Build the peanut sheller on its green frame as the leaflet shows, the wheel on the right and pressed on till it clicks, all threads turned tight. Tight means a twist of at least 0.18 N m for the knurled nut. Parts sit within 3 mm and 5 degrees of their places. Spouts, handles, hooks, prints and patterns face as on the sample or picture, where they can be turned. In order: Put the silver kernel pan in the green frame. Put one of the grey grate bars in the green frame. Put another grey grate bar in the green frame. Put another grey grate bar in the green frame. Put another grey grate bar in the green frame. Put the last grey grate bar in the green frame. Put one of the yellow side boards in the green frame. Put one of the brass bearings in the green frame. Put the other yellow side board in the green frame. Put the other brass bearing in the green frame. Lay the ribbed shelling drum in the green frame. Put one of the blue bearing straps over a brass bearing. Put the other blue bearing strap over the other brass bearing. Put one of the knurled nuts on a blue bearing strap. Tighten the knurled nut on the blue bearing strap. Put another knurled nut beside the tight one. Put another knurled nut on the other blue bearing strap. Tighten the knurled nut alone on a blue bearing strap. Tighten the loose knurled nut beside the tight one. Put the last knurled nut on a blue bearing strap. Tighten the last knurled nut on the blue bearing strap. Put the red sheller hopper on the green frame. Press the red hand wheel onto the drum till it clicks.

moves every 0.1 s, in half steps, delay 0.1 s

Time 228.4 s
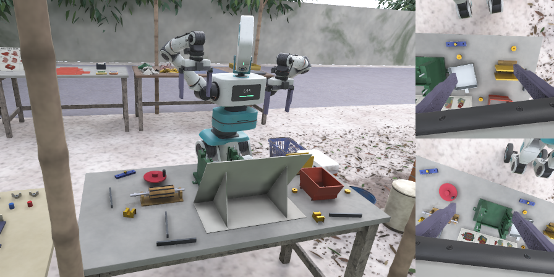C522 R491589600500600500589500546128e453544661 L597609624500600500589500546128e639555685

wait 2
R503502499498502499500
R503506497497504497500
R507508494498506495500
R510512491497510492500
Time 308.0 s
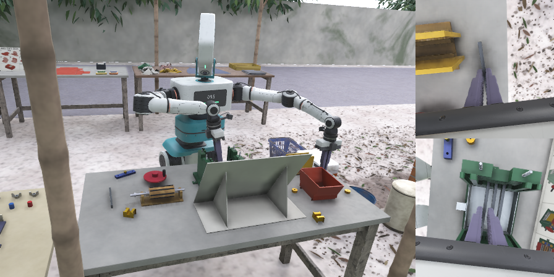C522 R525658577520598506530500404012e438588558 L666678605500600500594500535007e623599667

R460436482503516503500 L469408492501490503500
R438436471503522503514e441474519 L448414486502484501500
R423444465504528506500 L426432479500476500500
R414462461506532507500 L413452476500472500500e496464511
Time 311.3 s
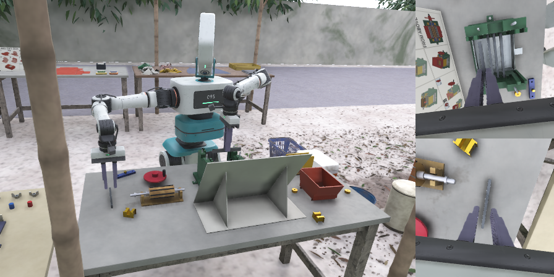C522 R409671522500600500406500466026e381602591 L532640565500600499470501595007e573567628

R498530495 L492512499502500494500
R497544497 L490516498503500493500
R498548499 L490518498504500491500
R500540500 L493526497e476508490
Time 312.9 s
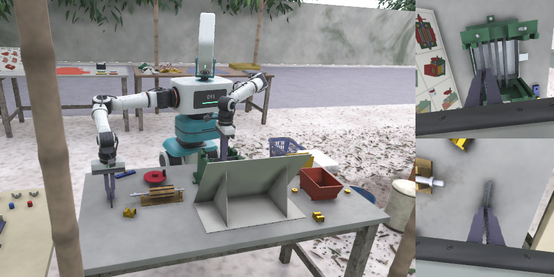C522 R409684521500600500406500466007e382602590 L529653564502600501470500595007e569572624

L502532501
L500526500
L500518500
L500508500
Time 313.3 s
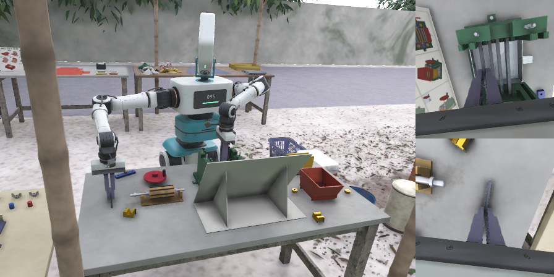C522 R409684521500600500406500466007e382602590 L529660564500600500470500595007e571576624

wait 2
L499502502500500500510
L499502502500500500509
L500502500
hold
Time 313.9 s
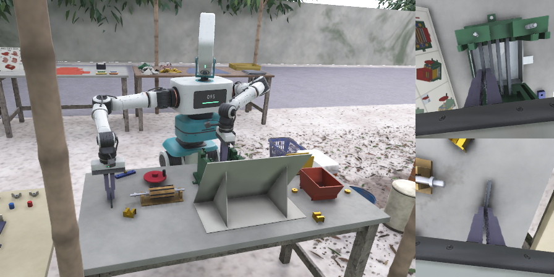C522 R409684521500600500406500466007e382602590 L529660564500600500470500595007e571576624

hold
hold
R500490500 L500492500
R500474500 L500476500
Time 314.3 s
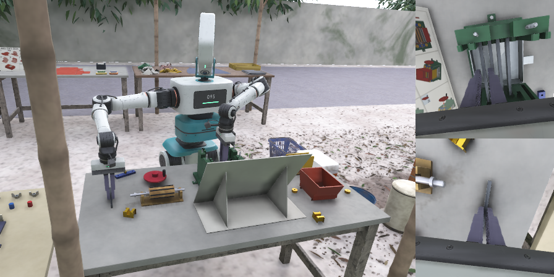C522 R409683521500600500406500466007e382602590 L529660564500600500470500595016e571576624

R511458504500496500500 L502460501e497478507
R533444515500488500500 L502450501e496472511
R553440528500478500500 L518444509
R571442537500472500500 L543442522499502502500
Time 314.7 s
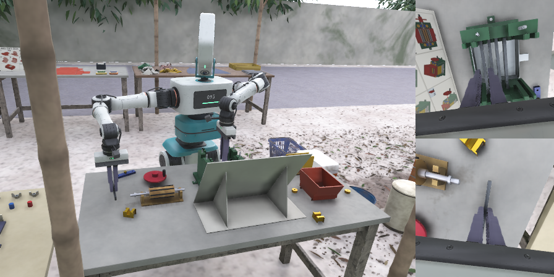C522 R413673523500600500408500460007e381602591 L529651564500600500470500595016e570572625

R582446543500468500500 L565448530500502504500
R587450546502466501500 L579456538500500506500
R589456546503466499500 L588470544500500506500e580476558
R591458547501466498500 L592486545
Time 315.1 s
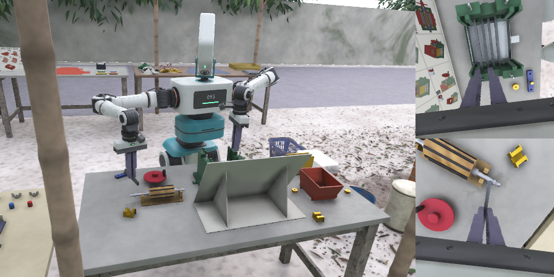C522 R431662533499600500421499438007e382601590 L544640572497600499471500596016e584565634

R591458547501466498500 L592498545500500504500
R591458547503466499500e529476466 L592506543500500506500
R591460547502464501500e533468461 L594510544500502504500
R589460546500464500500 L594510546500502504500
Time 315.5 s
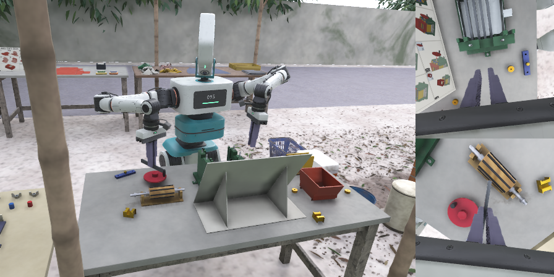C522 R451653544500600500440500420007e387598584 L565640582493600498471500596016e602565649

R589460546501466498500 L592510545499500504500
R589458546503466499500 L592512545499500504500e549518567
R589458546503466499500 L592510545500500504500e542520566
R589460546501466498500 L594510544500502504500e537522564
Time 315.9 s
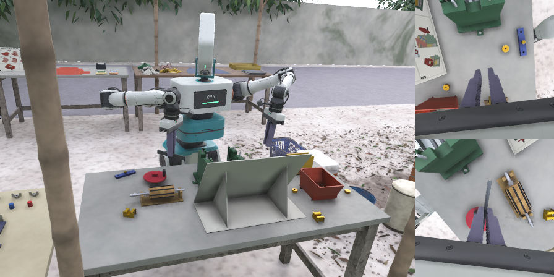C522 R471644555499600500464500407007e398590574 L586642593489599496472500596016e615569664

R591464547500464500500 L594510544500502504500
R593468548500464500500 L592508545500500504500
R595476549501464498500e585462471 L592510545499500504500
R595484549501464498500e589464477 L594510544499500504500
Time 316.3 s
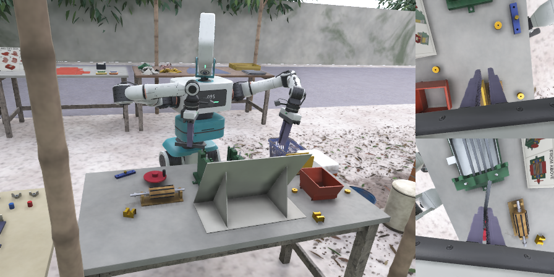C522 R492636566499600500491500400007e415581565 L606644603485599496473500596016e622575679

R595488549501464498500e595470482 L592510545500500504500
R597490549501462498500 L592512543500500504500
R585500545501466498500 L581520539499502504500
R566514535501474498500 L559530530e505514519
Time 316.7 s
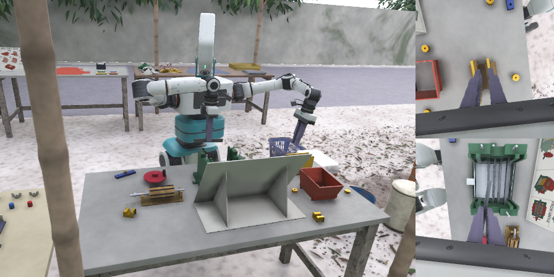C522 R513634577499600500520500402007e437574561 L627647613481598495473500596016e625581690

R541526521501484498500 L535534516500500500500
R515530506 L513530505
R502524501 L502524501
hold
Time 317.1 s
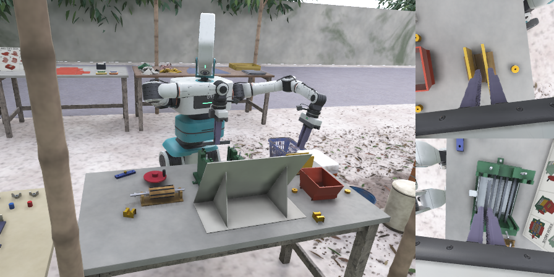C522 R520640581500600500530500405007e448575560 L633654616480598494473500596016e626584692

L500502500
hold
hold
R504506500499500504500 L499514502500498500500
R508512501497500507500 L498532506500496500500
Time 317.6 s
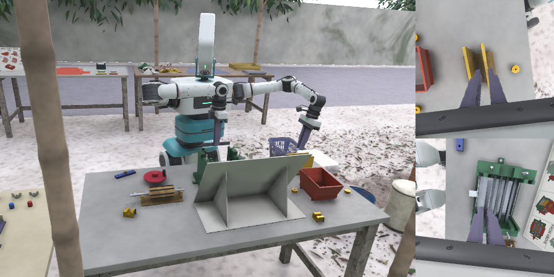C522 R520640581500600500530500404007e448576560 L633655616480598494473500596016e627584692

R511518504496500509500 L498548506500496500500
R511522504496500509500 L499552504500496500500
R508526501 L499544502
R504528500 L500532500500500500484
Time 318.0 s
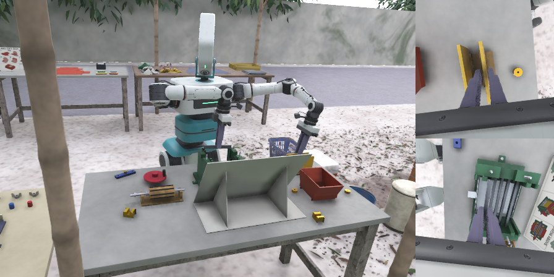C522 R523645582493600498530500405007e455576561 L633666617480598494470500596016e627588693

R504520501 L500516500
R507510503
R506510502501500496500
R502514501503500493500
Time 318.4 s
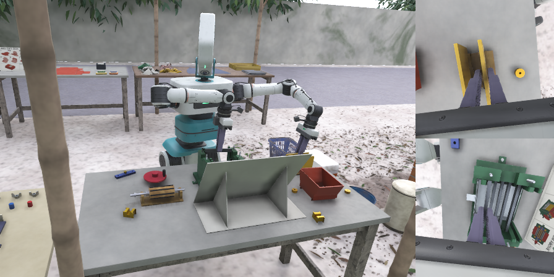C522 R524649582493600498530500405007e457578560 L633669617480598494471500596007e627589693

R502508501503500493500
hold
hold
hold
hold
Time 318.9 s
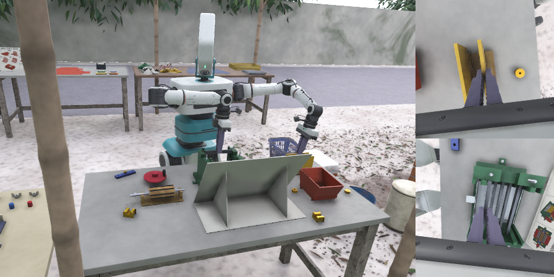C522 R524651582497600499530500404007e454580559 L633669617480598494471500596006e627589693

R500514500500500496500
R498530499500500494500e484510496
R498536499501500496500
R498532499
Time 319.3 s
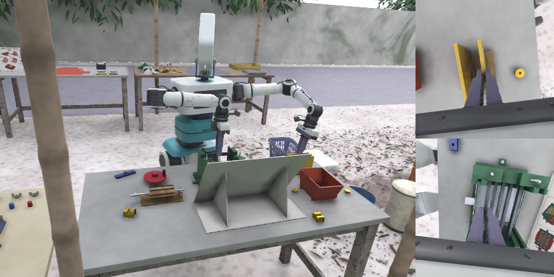C522 R523655582500600499530500404007e453581559 L633669617480598494471500596006e627589693

R499526502
R500518500
R500508500
hold
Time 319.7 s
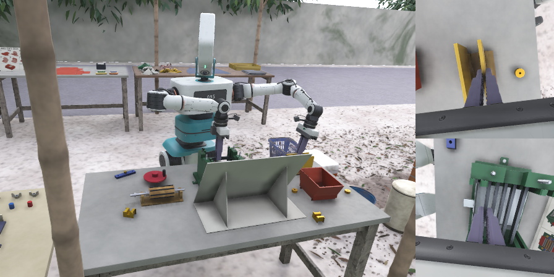C522 R523660582500600500530500404007e453584558 L633669617480598494471500596006e627589693

hold
R500504500500500500510
R500504500500500500509
hold
hold
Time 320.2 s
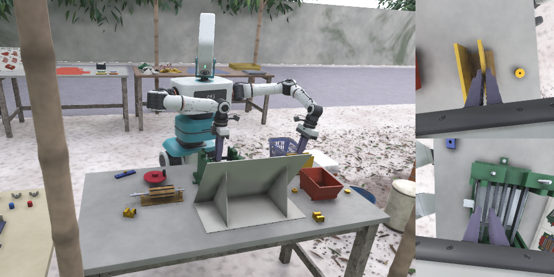C522 R523661582500600500530500404017e453584558 L633669617480598494471500596006e627589693

R498492499 L500490500
R498478499 L498476499
R500462500 L498460499e497482503
R500450500 L500448500e496478505
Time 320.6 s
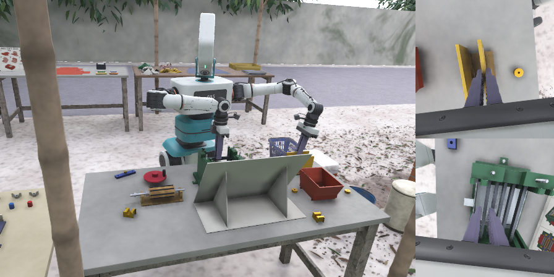C522 R523658582500600500530500404016e452584558 L633665617480598494471500596006e627589693

R487444488500502500500 L488440493e496480500
R467442470500504500500 L461438478e494476489
R448446451500506500530 L438438467e492470477
R436454438500510500500 L426440460e490468466
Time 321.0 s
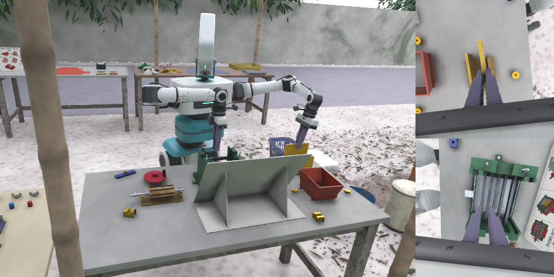C522 R519645577500600499528499404016e447579559 L627652614480598494471500596006e626584693

R432468434502510501500 L421444455e487468462
R429486431501510503500 L417448454e484468459
R426500427499510502500 L415452453e482466454
R426512427498510499500 L416456451e478466452
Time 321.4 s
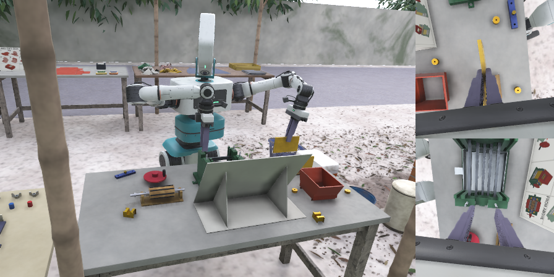C522 R503639562500600500520500402046e430579561 L609640604481598494471500596006e623576684

R425520429499510502500 L414456451e473468448
R427526430499510502500 L414458451e470470447
R429526431500510500500 L416460451e466470445
R429528431500510500500 L413460452e461470446
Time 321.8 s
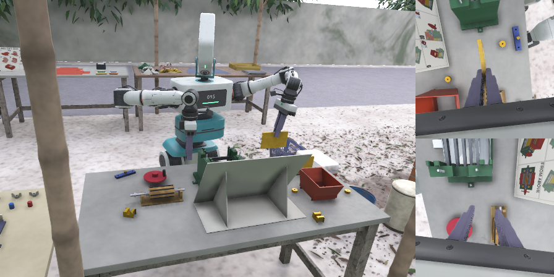C522 R487644546500600500512500401046e416585564 L590630593481598494471500596006e618569672

R429528431497510501500 L412460452e456472444
R429528431497510501500 L414462451e452476442
R429526431499510502500 L412470450e448480442
R429526431499510502500 L409480448e443484443
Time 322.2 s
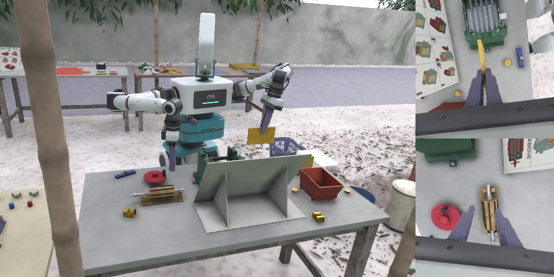C522 R471650530500600500505500400046e407590568 L571621582481598494471500596006e608562659

R429528431498510499500 L409488448e439490441
R429528431498510499500 L407494448e435496442
R429526431499510502500 L407498448e431502442
R429526431499510502500 L407502448e425506444
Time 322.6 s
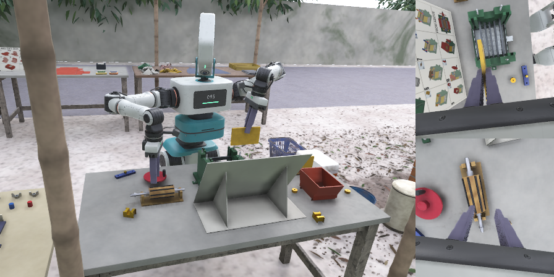C522 R455656514501600501497501400046e404593569 L550619570481598495471499596006e594560644

R429528431497510501500 L420512453e433512452
R429528431497510501500 L439524465e451516465
R440532439497510501500 L463532479
R459540458 L487532490
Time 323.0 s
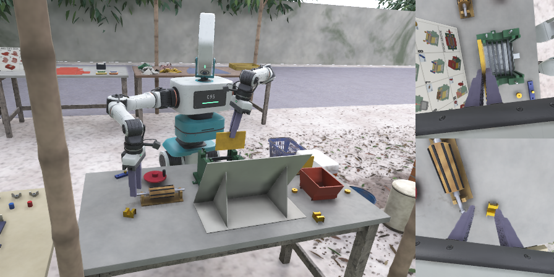C522 R439663499500600501489501401046e407595567 L534623561481598495471500596006e579562633

R475540475498504499500 L498524499
R492534488 L502510501
R501522496
R502510501
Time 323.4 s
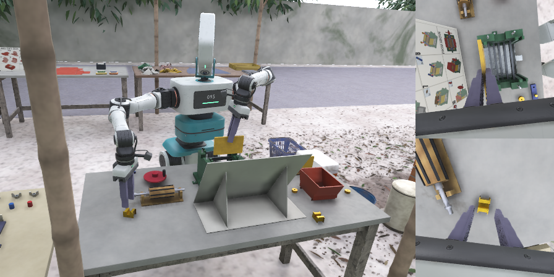C522 R435671494501600500486500401046e410598565 L533627560480598494471500596006e579565632

hold
hold
hold
L496504499501500498500
L492512499501500496500
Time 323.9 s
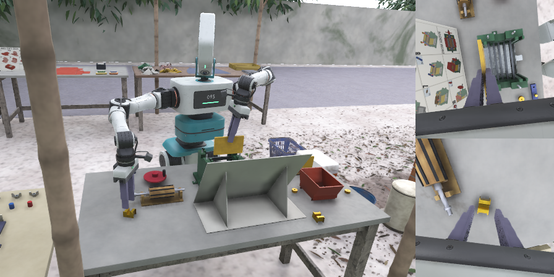C522 R435672494500600500486500401046e410598565 L533627560480598494471500596006e579565632

L486518497501500492500
L484520496501500492500
L490526498502500494500
L496528499
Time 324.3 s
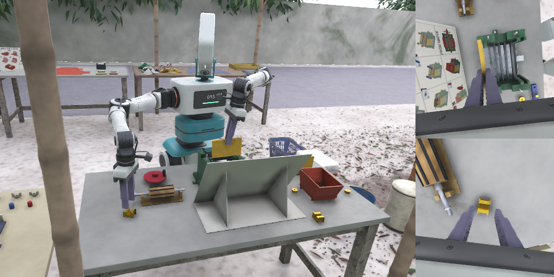C522 R435671494500600500486500401046e410598565 L531630559485599495471500596006e574566630

L496520499
L493510497
L496512499499500504500
L502516501497500507500
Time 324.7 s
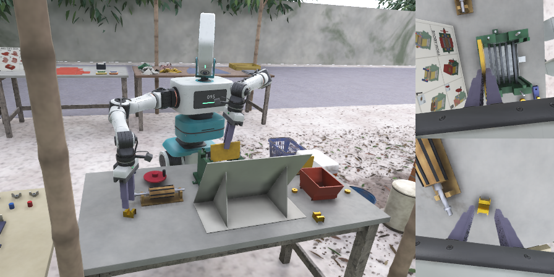C522 R435671494500600500486500401046e410598565 L530635559486599496471500596006e574568628

hold
L497502501499500502500
hold
L498500499
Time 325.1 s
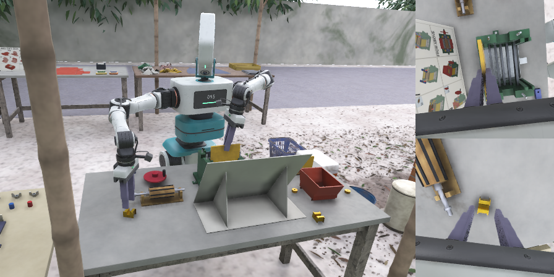C522 R435671494500600500486500401046e410598565 L530637559483598495470500596006e577569629

L498502499
L502514501499500504500
L504530501498500506500e518508503
L504546501e515514500
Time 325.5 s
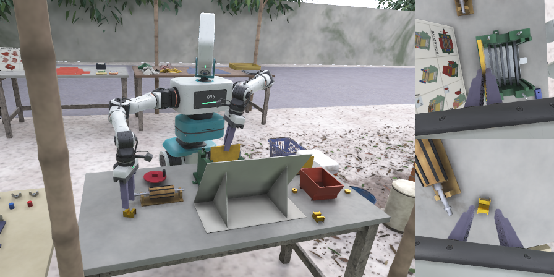C522 R435671494501600500486500401046e410598565 L530638559482598494470500596006e578569629

L502556501e509522493
L501550498e505520493
L500538500e504516495
L500526500e503512497
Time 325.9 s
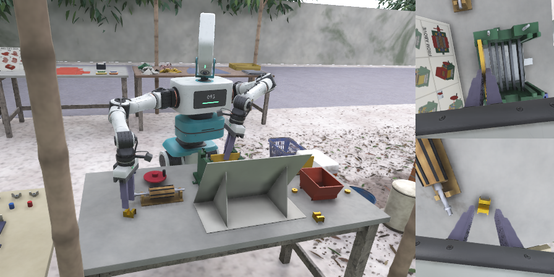C522 R435671494501600500486500401046e410598565 L530649559481598494470500596006e580573628

L502518501e503506499
Le500500500
L500502500
hold
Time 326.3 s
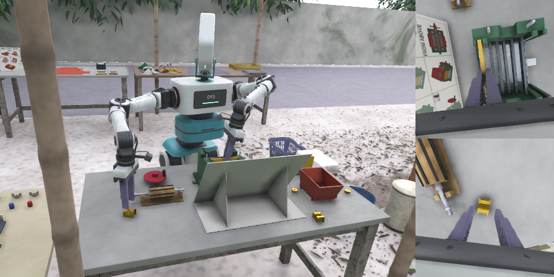C522 R435671494501600500486500401046e410598565 L531653559481598494470500596006e580574628

hold
L500502500500500500511
hold
hold
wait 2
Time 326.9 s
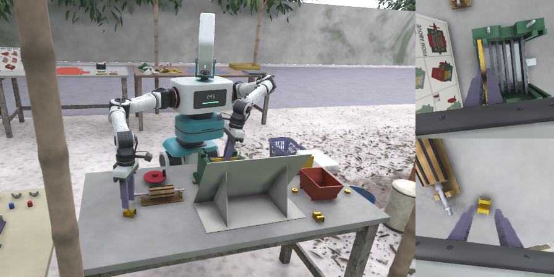C522 R435671494501600500486500401046e410598565 L531654559481598494471500596017e580575628

hold
L500496500
L500482500
L500468500
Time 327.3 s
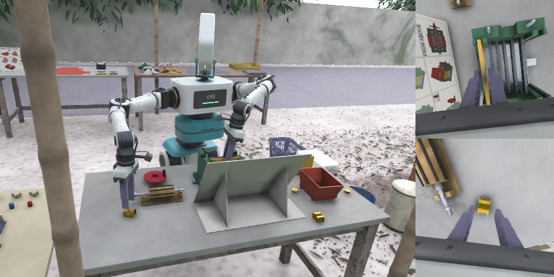C522 R435671494500600500486500401046e410598565 L531654559481598494470500596017e580575628

L502454501
L511446504500500500508
L541452516501500498500
L574466532501500496500e545472537
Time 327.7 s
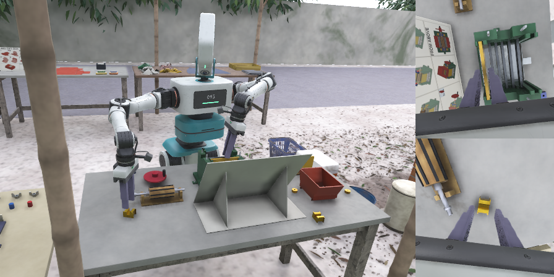C522 R435671494501600500486500401046e410598565 L532644560481598493470501596017e581571630

L592478539501500496500e557474546
L599490544502500494500
L601500545504500495500
L601508543504500495500
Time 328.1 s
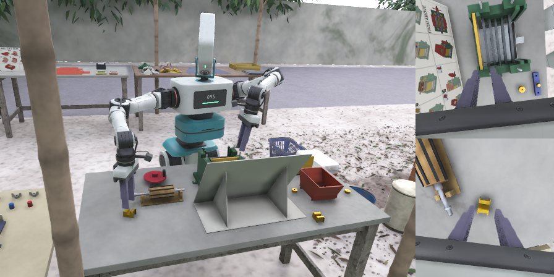C522 R435671494501600500486500401046e410598565 L550639568484598494470501595025e593566640

L601512543503500493500e551500550
L601512545503500493500e546498553
L601510545502500494500e544504552
L601510543502500494500e542508551
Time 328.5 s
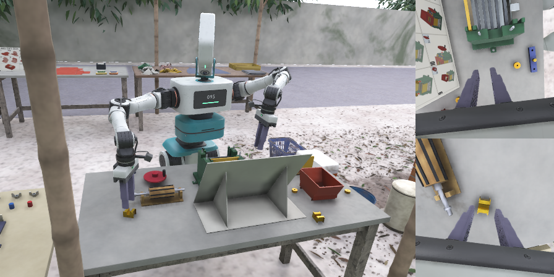C522 R435671494501600500486500401046e410598565 L573641578488599496470500595025e605566652

L601510543502500494500e538510550
L601512545503500493500e533510548
L599512544503500493500e529512546
L600510542502500494500e527514545
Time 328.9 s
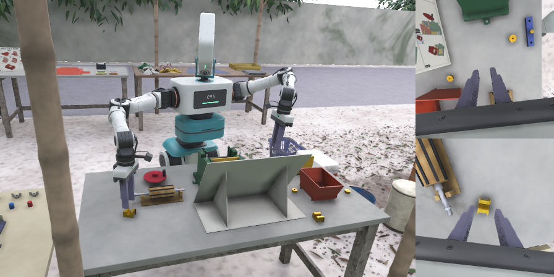C522 R435671494501600500486500401046e410598565 L595643588492600497470500595025e614568664

L601510543502500494500e523514544
L601512543503500493500e520514540
L601512543503500493500e519516538
L598514541502500494500
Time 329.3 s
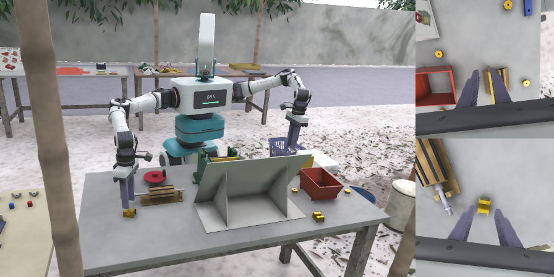C522 R435671494501600500486500401046e410598565 L618646598496600499470500596025e620572674

L577524533502500494500e517530526
L555534524e514532519
L530536512
L509530504
